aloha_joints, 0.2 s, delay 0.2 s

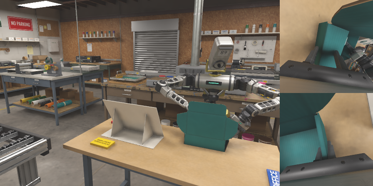R joints 87 34 -116 109 -131 63 -89, 470 -123 21, 44 0 -90, 1 -100 1, 9. L joints 71 55 -84 104 -81 52 -137, 453 132 91, 12 -59 -80, 1 -81 59, 52. Torso joints 401. Base. Camera 1745 99 638, -89 -40 -23, -41 91 0
[1.239, 0.964, -1.468, 1.814, -1.416, 0.912, -2.390, 0.47, 1.517, 0.591, -2.018, 1.897, -2.291, 1.096, -1.562, 0.08, 0.401, 0.000, 0.000, 0.000]

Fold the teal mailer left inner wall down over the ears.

[1.376, 0.748, -1.670, 1.946, -2.083, 1.065, -1.769, 0.47, 1.495, 0.589, -2.034, 1.889, -2.350, 1.085, -1.539, 0.00, 0.399, 0.000, 0.000, 0.000]
